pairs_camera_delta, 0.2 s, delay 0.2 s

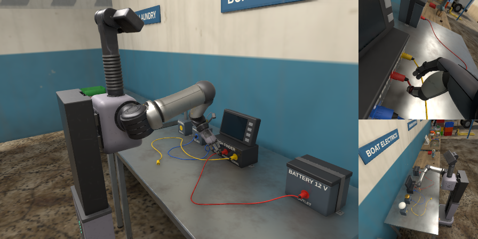R 187 148 1269, 39 79 47, 26 40 -88, 25, tips 11 22 104, 19 58 105, 6 60 106, -8 35 50. Base. Camera 1433, -5 -95 -31

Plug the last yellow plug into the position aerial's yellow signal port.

position x=-88 y=-19 z=+1 rotation rx=+12.6 ry=+16.6 rz=+17.1 grip=+3 thumb thumb_x=+1 thumb_y=-2 thumb_z=+0 index index_x=+1 index_y=+0 index_z=+0 middle middle_x=-1 middle_y=+0 middle_z=+0 ring ring_x=+0 ring_y=-1 ring_z=+5 | base forward=+0 left=+0 turn_left=+0.0
